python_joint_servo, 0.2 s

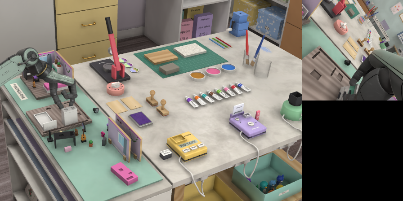R joints -35 -1 101 -29 -70 20, 525 193 852, 9 -27 -96, 98 20 3, 10, tips 20 35 149, 21 78 150, 8 52 89, -13 48 79. Torso joints 741. Camera 251 -1519 1951, 30 79 -53, 95 -32 5
arm.servo_j([-0.602, -0.016, 1.771, -0.502, -1.219, 0.354])
arm.gripper.move(0.010)
arm.move_thumb(0.020, 0.035, 0.149)
arm.move_index(0.021, 0.078, 0.150)
arm.move_middle(0.008, 0.052, 0.089)
arm.move_ring(-0.013, 0.048, 0.079)
torso.move(0.741)

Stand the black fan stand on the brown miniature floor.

arm.servo_j([-0.632, -0.028, 1.842, -0.566, -1.304, 0.342])
arm.gripper.move(0.009)
arm.move_thumb(0.020, 0.036, 0.149)
arm.move_index(0.020, 0.077, 0.150)
arm.move_middle(0.007, 0.052, 0.089)
arm.move_ring(-0.013, 0.048, 0.080)
